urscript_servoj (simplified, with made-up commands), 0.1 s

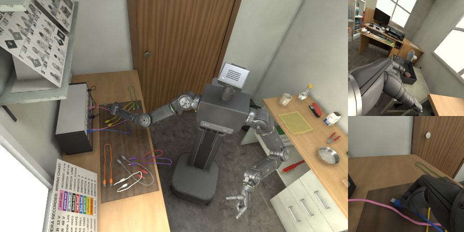R joints 21 42 115 47 -81 -46 115, -30 -822 42, -6 -62 -79, -100 8 1, 0, tips 12 32 104, 15 40 105, 5 36 57, -8 34 51, -18 33 46. L joints -2 47 -21 128 3 -43 125, 501 180 201, 56 -74 -37, -76 -64 11, 61, tips 13 11 103, 13 -88 104, 5 -37 62, -8 -34 56, -18 -32 50. Torso joints 809. Base. Camera 914 -106 1282, -64 -13 -76, -29 95 8
right: servoj([0.3677, 0.7250, 2.0024, 0.8216, -1.4201, -0.7965, 2.0013])
right: rq_move(255)
right: set_thumb([0.012, 0.032, 0.104])
right: set_index([0.015, 0.040, 0.105])
right: set_middle([0.005, 0.036, 0.057])
right: set_ring([-0.008, 0.034, 0.051])
right: set_little([-0.018, 0.033, 0.046])
left: servoj([-0.0289, 0.8168, -0.3665, 2.2330, 0.0477, -0.7419, 2.1795])
left: rq_move(63)
left: set_thumb([0.013, 0.011, 0.103])
left: set_index([0.013, -0.088, 0.104])
left: set_middle([0.005, -0.037, 0.062])
left: set_ring([-0.008, -0.034, 0.056])
left: set_little([-0.018, -0.032, 0.050])
set_torso([0.809])
set_base([0.000, 0.000, 0.0000])

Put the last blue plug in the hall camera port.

right: servoj([0.3170, 0.7802, 1.9978, 0.6838, -1.4621, -0.8248, 2.1078])
right: set_thumb([0.012, 0.034, 0.103])
right: set_index([0.015, 0.043, 0.105])
right: set_middle([0.005, 0.036, 0.058])
left: servoj([-0.0283, 0.8163, -0.3668, 2.2326, 0.0473, -0.7429, 2.1794])
left: rq_move(64)
left: set_thumb([0.013, 0.010, 0.103])
left: set_index([0.013, -0.089, 0.104])
left: set_ring([-0.009, -0.034, 0.055])
